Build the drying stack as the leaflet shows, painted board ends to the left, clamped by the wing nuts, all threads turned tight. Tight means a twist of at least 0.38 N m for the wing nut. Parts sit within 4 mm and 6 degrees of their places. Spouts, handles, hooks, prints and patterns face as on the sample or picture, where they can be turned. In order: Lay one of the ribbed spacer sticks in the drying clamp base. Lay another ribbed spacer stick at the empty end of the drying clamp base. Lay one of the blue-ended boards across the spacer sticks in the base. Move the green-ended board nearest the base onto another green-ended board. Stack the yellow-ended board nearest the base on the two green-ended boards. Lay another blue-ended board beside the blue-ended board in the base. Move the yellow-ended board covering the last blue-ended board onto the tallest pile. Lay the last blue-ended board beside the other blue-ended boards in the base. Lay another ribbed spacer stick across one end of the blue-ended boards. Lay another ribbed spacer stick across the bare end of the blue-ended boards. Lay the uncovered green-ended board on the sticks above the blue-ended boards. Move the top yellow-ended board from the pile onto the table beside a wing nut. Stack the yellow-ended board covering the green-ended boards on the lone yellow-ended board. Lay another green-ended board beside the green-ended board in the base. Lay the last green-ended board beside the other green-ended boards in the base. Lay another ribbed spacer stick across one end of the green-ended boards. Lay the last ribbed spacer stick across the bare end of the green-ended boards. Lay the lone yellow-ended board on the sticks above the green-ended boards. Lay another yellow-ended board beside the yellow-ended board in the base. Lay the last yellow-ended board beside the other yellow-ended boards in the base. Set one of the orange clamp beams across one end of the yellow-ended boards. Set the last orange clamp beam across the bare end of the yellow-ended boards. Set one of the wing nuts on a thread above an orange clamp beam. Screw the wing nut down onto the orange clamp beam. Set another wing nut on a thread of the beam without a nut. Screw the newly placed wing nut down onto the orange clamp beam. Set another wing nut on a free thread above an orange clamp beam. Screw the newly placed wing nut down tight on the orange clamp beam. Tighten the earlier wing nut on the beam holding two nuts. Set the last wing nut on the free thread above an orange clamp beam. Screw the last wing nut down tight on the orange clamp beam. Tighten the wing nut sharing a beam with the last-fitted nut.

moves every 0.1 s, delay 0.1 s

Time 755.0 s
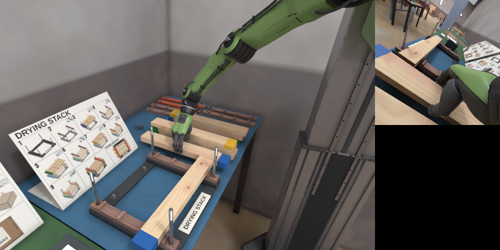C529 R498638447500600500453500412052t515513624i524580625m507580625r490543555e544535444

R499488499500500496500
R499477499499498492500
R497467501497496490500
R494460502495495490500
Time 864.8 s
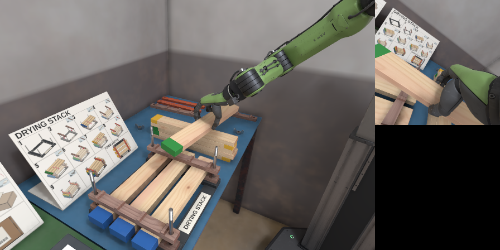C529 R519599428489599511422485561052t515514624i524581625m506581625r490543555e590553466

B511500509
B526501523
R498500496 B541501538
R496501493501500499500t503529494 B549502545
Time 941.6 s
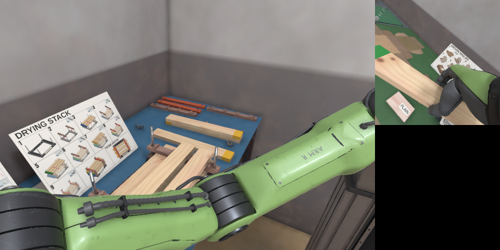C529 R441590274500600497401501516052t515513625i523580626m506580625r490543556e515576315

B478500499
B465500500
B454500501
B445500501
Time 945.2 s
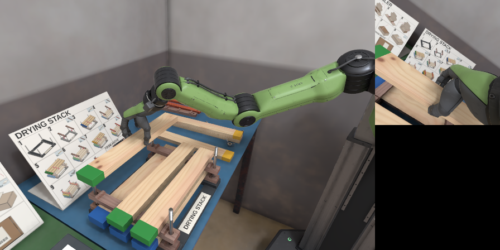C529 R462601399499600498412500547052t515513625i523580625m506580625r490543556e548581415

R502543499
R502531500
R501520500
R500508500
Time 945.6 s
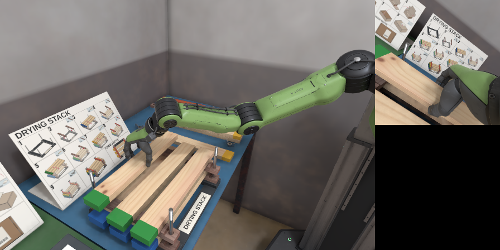C529 R462621398500600499411500546052t515513625i523580625m506580625r490543556e552589416

hold
R501498500500500500500
hold
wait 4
R500497500
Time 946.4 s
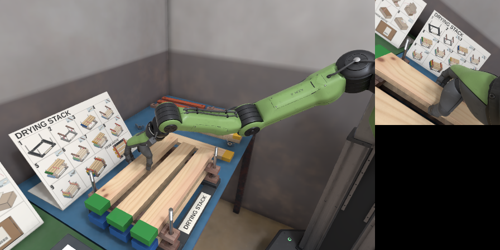C529 R462623398500600499411500546052t515513625i523580625m506580625r490543556e552590416

hold
Rt501528494m500486497
hold
hold
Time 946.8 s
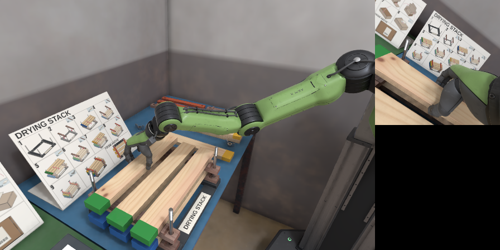C529 R462623398500600499411500546052t515513625i523580625m506580625r490543556e552589416

R501500499
R501502499
R501507499500500499500
R501510500
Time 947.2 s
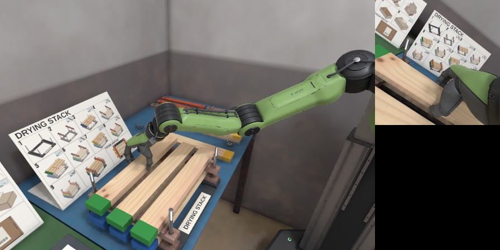C529 R463624398500600499411500546052t515513625i523580626m506580626r490543556e552590416

R500507500
hold
hold
hold
hold
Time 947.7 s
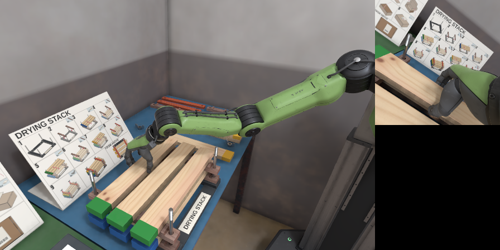C529 R463626398501600499411501546052t515513625i523580625m506580626r490543556e552590416

Rt500514498i500492499m500493499
Rt499500500i500499500m500499500
R500500499t500499500i500502500m500501500
Rt500498500i500503500m500503500
Rt500498500i500504500m500504500
Rt500494500i500506500m500506500r500499502
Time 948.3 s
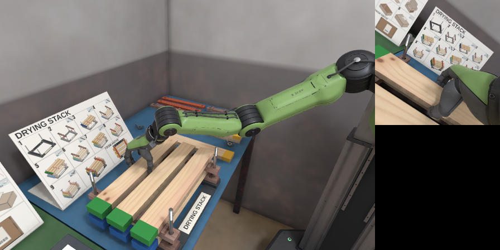C529 R463626398501600499411501546057t515510625i523582626m506582626r490543556e552590416

Rt500496500i500504500m500504500r500499505
Rr500498507
Rr500498506
Rt501500500r500499505
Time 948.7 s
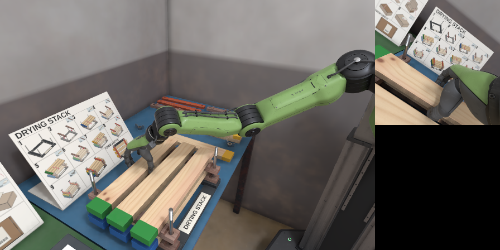C529 R463626398501600499411501546066t514506625i523587626m506587626r490541562e552590416

hold
Rt500501500
Rr500500501
hold
hold
R500500500
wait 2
R500491500
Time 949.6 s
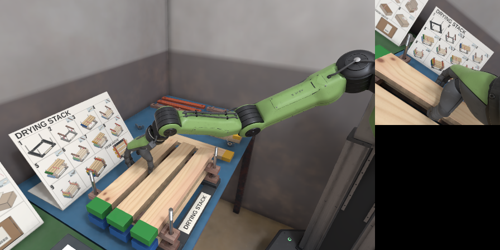C529 R463627398501600499411501546065t515507625i523587626m506587626r490540566e552590416

R500481500
R500475501500501500500
R501475504500502500500
R502480511501504499500
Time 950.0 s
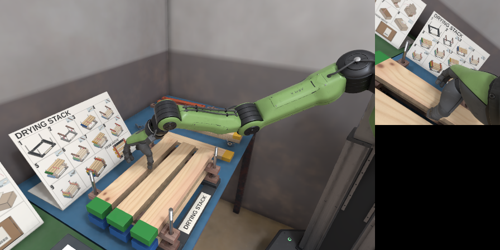C529 R463620398501600499412501547065t515507625i523587626m506587626r490540566e551588416

R503486520501507498500
R502489532501512497500
R501489543501516497500
R500487549501518497500
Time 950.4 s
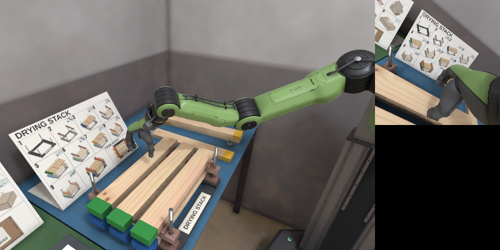C529 R464613406503600500417502556065t515507625i523587626m506587626r490540566e549585419

R500485550501518498500
R501483550501518499500
R503482550501518500500
R505482549501518501500
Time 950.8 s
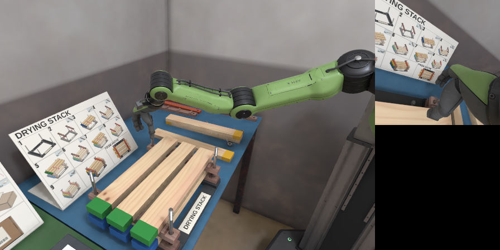C529 R464607428506600499435504576065t515507625i523587626m506587626r490540566e547577427

R506485547502517502500
R507492539503515502500
R508500530503512502500
R506508520503509501500
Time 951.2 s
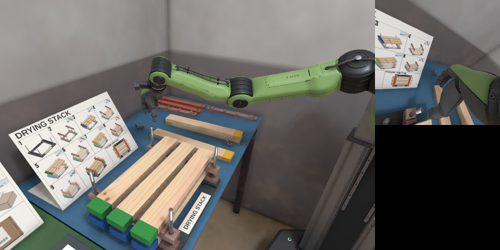C529 R466601447503600500456501590065t515507625i523587626m506587626r490540566e547572435

R505513513503506501500
R504518508503504500500
R503520505502502500500
R502513502501501500500
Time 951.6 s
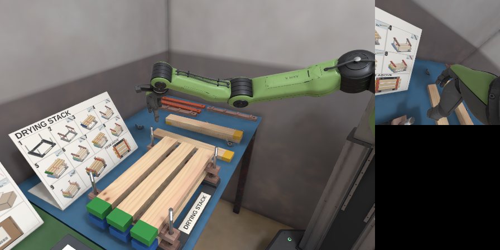C529 R468605454502600504465497594065t515507625i523587626m506587626r490540566e549574438

R501504500
hold
hold
B500500499
B500500490
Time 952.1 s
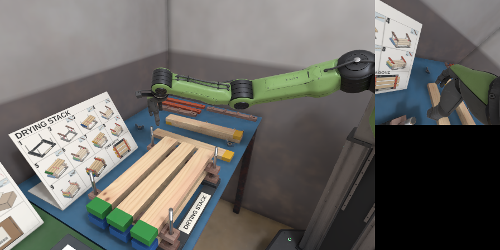C529 R469609455503600505467496594065t515507625i523587626m506587626r490540566e549575438

B500500474
R501500502 B500500456
B500500443
R500500503 B500500436
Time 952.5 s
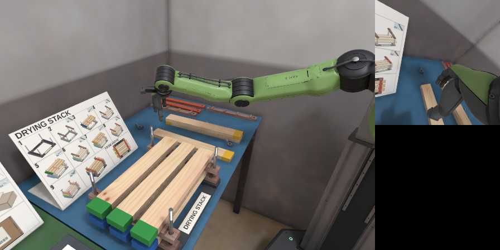C529 R473609468503600505473496596065t515507625i523587626m506587626r490540566e552576447

R500500501500500500500 B500500436
B500500441
B500500452
B500500468
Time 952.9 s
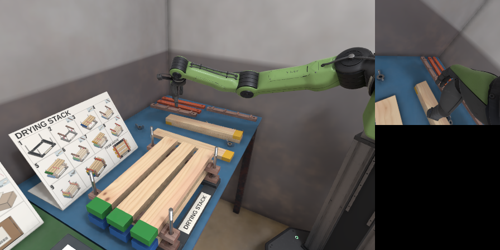C529 R491610504504600504492496600065t515507625i523587626m506587626r490540566e564575467

R500499498 B500500485
R499499496 B505500494
B514500492
B525500483
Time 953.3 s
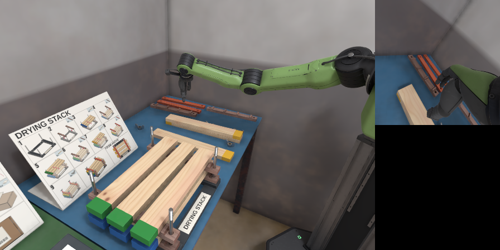C529 R497609514504600504498496600065t515507625i523587626m506587626r490540566e568575473

R498502500 B535499474
R499502501 B544499466
B552498461
B559498457
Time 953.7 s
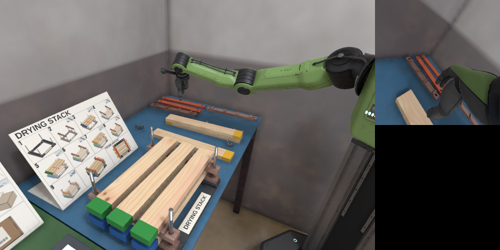C529 R493609520505600504505496600065t515507625i523587626m506587626r490540566e561576474

R499500500 B564497453
B566497451
R500500501 B567497450
B567497452
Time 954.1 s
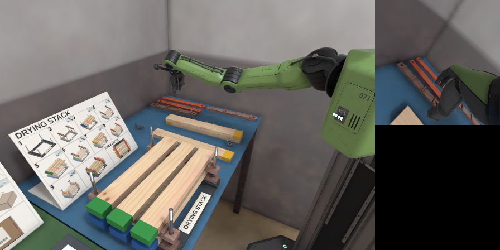C529 R488609531505600503517496598065t515507625i523587626m506587626r490540566e548575478

B565497452
B561497455
B555498460
B548498466
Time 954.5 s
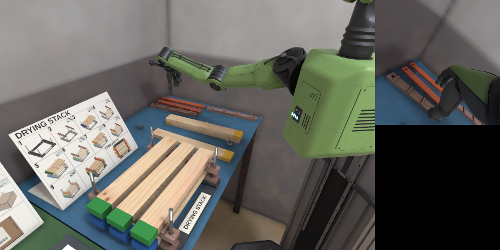C529 R483609547506600502533496594065t515507625i523587626m506587626r490540566e535575484

B540498472
R501499499 B530499478
B519499487
R500499499 B509499494
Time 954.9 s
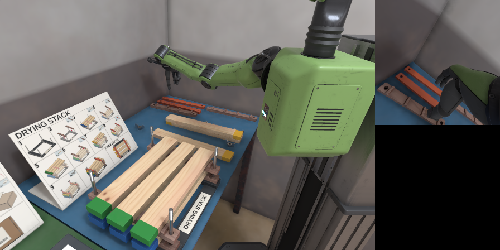C529 R481610556506600502542496591065t515507625i523587626m506587626r490540566e528575488

hold
hold
hold
hold
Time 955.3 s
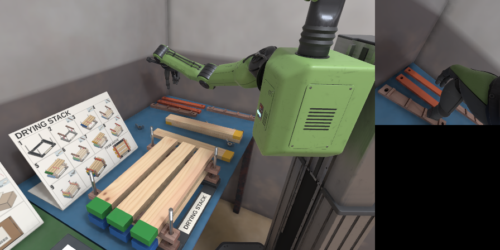C529 R481609557506600502542496590065t515507625i523587626m506587626r490540566e526575489

R499509500t500502500i500498500m500497500 B500500500
R500519501t500510500i500490500m500489500
R500528501t500503500i500499500m500498500
R500533501t501510499i500496500m500496499r500500498
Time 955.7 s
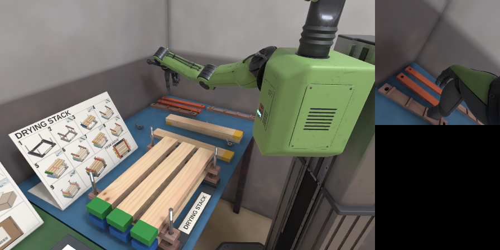C529 R480612557506600502542496590063t515508625i523586626m506585626r490540566e526577488

R500534500t500503500i500495500m500496500r500501500
R500534500500500501500t500504500i500495500m500495500r500500501
R501534500499500501500t500499500i500499500m500499500r500500501
R501533500499500502500t500509499i500497499m500496499r500500499
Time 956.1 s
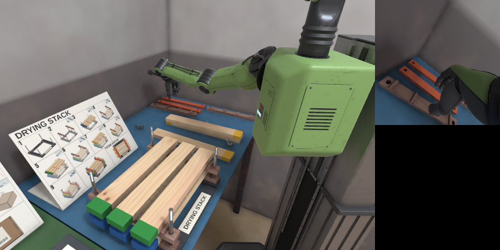C529 R481626557506600502542496590047t515516624i523578626m506578625r490540565e525581486

R501530499t500501500i500498500m500499500r499500500
R501526498500499501500t500505499i500496499m500496499r500500499
R501518499500499501500t500497500i500500501m500501500r500500501
R501512500i500501500
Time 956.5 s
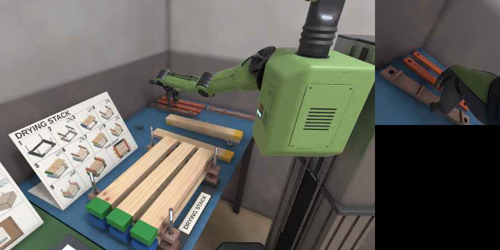C529 R481640557503600500542498591040t515520624i523576625m506575625r490540566e524584484

R500510500500500501500
R500510500500500501500
R500510500500499501500
R500509500500499501500
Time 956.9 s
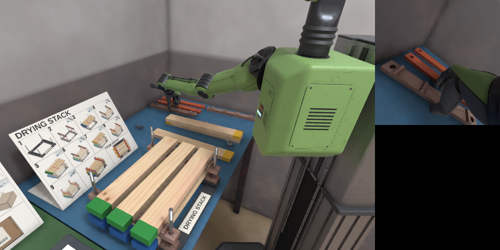C529 R481646557502600500541499591043t515518624i523576625m506576625r490540566e524585483

R500505500500500501500
hold
hold
R500500500
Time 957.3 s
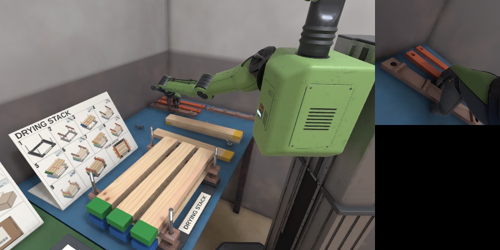C529 R481649557500600500541500591043t515518624i523576625m506576625r490540566e523585482

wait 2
Rt500503500i500496500m500496500
Rt500504500i500495500
Rm500496500
Rt500504500i500495500m500496500
Ri500495500m500496500
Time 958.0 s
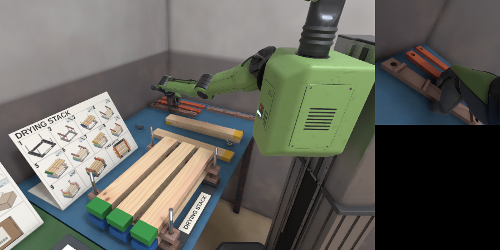C529 R481649557500600500541500591035t515522624i524572625m506572625r490540566e523585482

Rt500503500i500495500m500496500
Rt500503500i500495500m500496500
Rt500499500i501500500m500495500
Rt500504499i500498499m500499499
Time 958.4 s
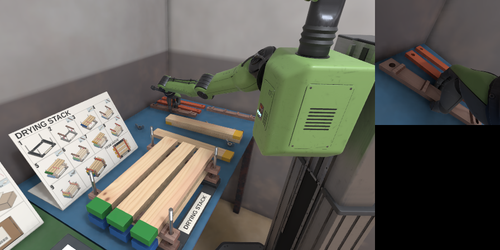C529 R481649557500600500541500591029t515523624i524567626m506568625r490540566e523585482

Rt501513497i499495498m500496498r500500497
Rt502521495i498490498m499493497
Rt502521495i499490498m499491497r500500497
Ri499489498r500500497
Ri499488497m500490497r500500497
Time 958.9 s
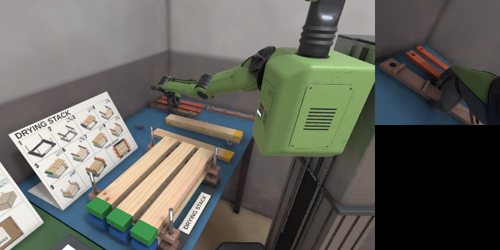C529 R481649557500600500541500591026t515526624i524567625m506567625r490540563e523585482

Rr500500497
Rt501520494r500501497
hold
R500498500i498489497r500501497
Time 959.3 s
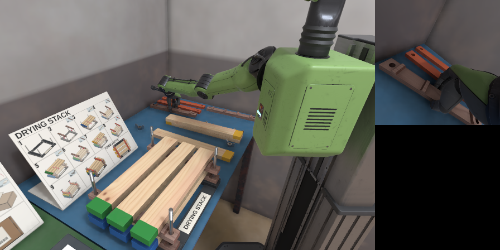C529 R481649557500600500541500591026t515525624i524566626m506567625r490541560e523585482

R500490500501500499500
R500480500501500498500
R501473502501500497500t502520494r500501499
R502470504502499497500
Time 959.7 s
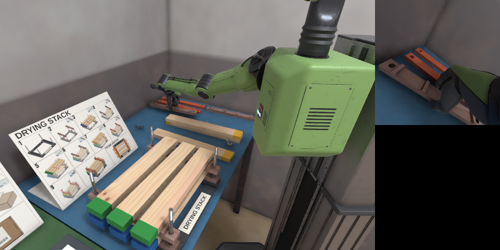C529 R481645557502600501541498591026t515525624i524566626m506567625r490542557e524585483

R507473507505498496500
R513477510507496495500
R517482511510493493500
R519486511512491492500
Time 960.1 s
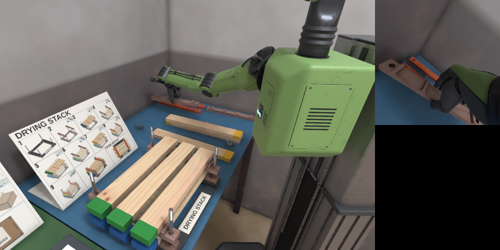C529 R485633560508599508538490592026t515525624i524566626m506567625r490543556e530584486

R516492508513489493500
R511496506512487494500
R506498502511486496500
R502499499510485497500
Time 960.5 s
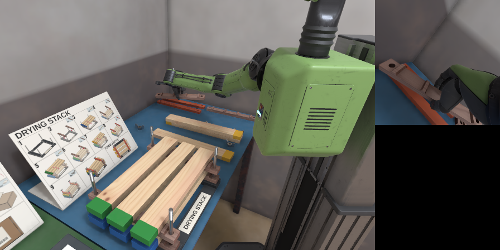C529 R492629565516595528520469593026t515525624i524566626m506567625r490543556e544586490

R498501496509484499500
R494503493507483500500
R491504489505482500500
R488504486504482501500
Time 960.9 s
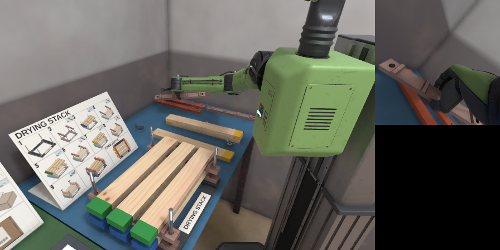C529 R491630564510589544497456590026t515525624i524566626m506567625r490543556e556584494

R486504483502482503500
R485505481500482503500
R483505479499482503500
R482504476497482504500
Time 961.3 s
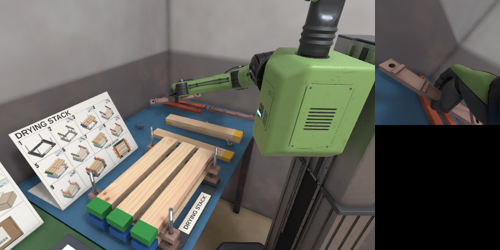C529 R485631557495588548475453584026t515525624i524566626m506567625r490543556e563579497

R482504474496482504500
R482503473495482504500
R482502471494482504500
R482501470493483504500
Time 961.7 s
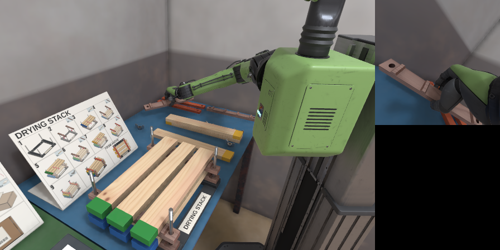C529 R477633548480589541457454578026t515525624i524566626m506567625r490543556e566572499

R482499469492483503500
R482497468492483503500
R482495468491484503500
R483494468491484503500
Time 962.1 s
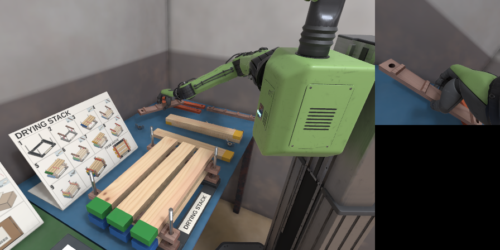C529 R467633533465591522439460568026t515525624i524566626m506567625r490543556e565564501

R483492468491483502500
R484489468491483501500
R485486468491484501500
R485484467492484501500
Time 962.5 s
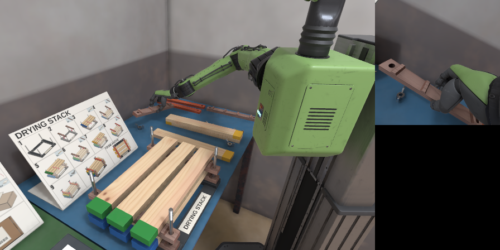C529 R460630520459591503426465558026t515525624i524566626m506567625r490543556e561556503

R486481468492483500500
R487478469492483499500
R487476470493483498500
R488473471494482498500
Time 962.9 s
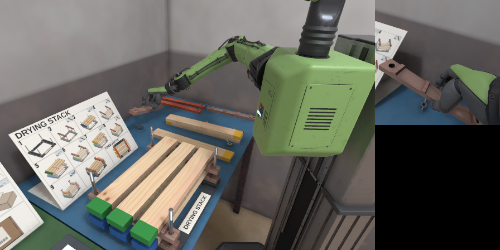C529 R453622503462590479412472539026t515525624i524566626m506567625r490543556e555547503

R489469472495482497500
R490465473496482497500
R490462474498482497500
R491460475499482496500
